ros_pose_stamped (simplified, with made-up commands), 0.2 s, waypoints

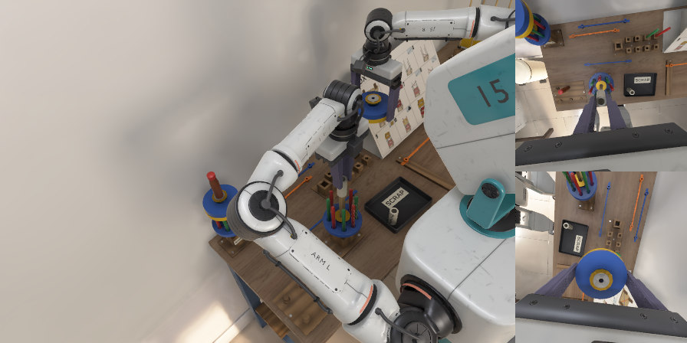R 520 -215 1036, 0 1 -100, 100 8 0, 109. L 389 35 1043, 0 1 -100, 11 -99 -1, 24. Base. Camera -44 459 1806, 60 -28 -75, -59 -79 -17
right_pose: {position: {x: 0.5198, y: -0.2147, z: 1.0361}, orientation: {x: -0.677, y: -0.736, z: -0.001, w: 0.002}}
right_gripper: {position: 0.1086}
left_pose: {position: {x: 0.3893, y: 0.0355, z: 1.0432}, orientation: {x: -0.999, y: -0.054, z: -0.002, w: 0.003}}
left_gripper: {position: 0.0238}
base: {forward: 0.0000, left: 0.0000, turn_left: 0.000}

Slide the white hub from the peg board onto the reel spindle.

right_pose: {position: {x: 0.5206, y: -0.2147, z: 1.0365}, orientation: {x: -0.675, y: -0.738, z: -0.001, w: 0.001}}
right_gripper: {position: 0.0987}
left_pose: {position: {x: 0.3893, y: 0.0357, z: 1.0281}, orientation: {x: -0.999, y: -0.053, z: -0.001, w: 0.001}}
left_gripper: {position: 0.0003}
base: {forward: 0.0003, left: 0.0000, turn_left: 0.000}
